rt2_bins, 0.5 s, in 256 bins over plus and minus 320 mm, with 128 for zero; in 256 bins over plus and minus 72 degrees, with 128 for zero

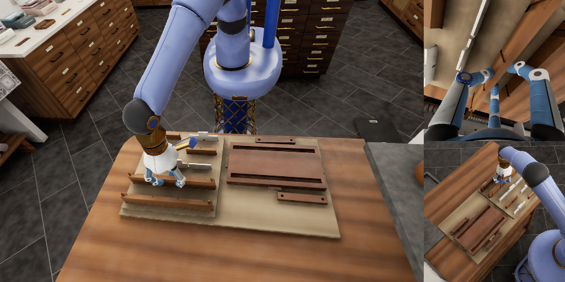R 600 -150 70, 0 0 -100, 100 0 0, 31, tips 0 -9 146, 26 16 146, -27 16 147. Base. Camera 884 56 610, -62 -14 -77, -13 99 -8

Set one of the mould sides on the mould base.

0 125 147 138 128 128 128 225 128 128 128 128 128 128 128 128 128 128 128 128
